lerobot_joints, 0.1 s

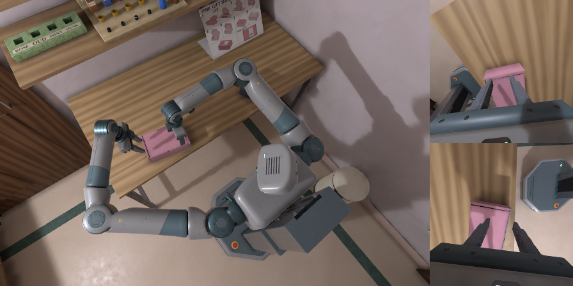R joints 109 -1 -94 90 -72 86 12, 520 141 131, 3 0 -100, -98 21 -3, 66. L joints 101 55 -90 95 -70 92 -67, 602 322 118, -6 -25 -97, 95 -31 2, 49. Torso joints 532. Base. Camera 41 302 1205, 30 -24 -92, -61 -79 1
{"right_j1.pos": 109.5, "right_j2.pos": -1.2, "right_j3.pos": -94.4, "right_j4.pos": 89.8, "right_j5.pos": -72.4, "right_j6.pos": 85.5, "right_j7.pos": 11.9, "right_grip.pos": 52, "left_j1.pos": 100.6, "left_j2.pos": 55.1, "left_j3.pos": -89.5, "left_j4.pos": 94.5, "left_j5.pos": -70.0, "left_j6.pos": 91.8, "left_j7.pos": -66.9, "left_grip.pos": 38, "t1.pos": 531.8, "forward.pos": 0.0, "left.pos": 0.0, "turn_left.pos": 0.0}

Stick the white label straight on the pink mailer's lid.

{"right_j1.pos": 113.9, "right_j2.pos": 7.0, "right_j3.pos": -92.6, "right_j4.pos": 101.0, "right_j5.pos": -73.3, "right_j6.pos": 86.8, "right_j7.pos": 10.9, "right_grip.pos": 52, "left_j1.pos": 101.5, "left_j2.pos": 51.5, "left_j3.pos": -87.8, "left_j4.pos": 90.6, "left_j5.pos": -70.2, "left_j6.pos": 95.0, "left_j7.pos": -78.5, "left_grip.pos": 26, "t1.pos": 531.9, "forward.pos": -0.1, "left.pos": -0.2, "turn_left.pos": 0.0}
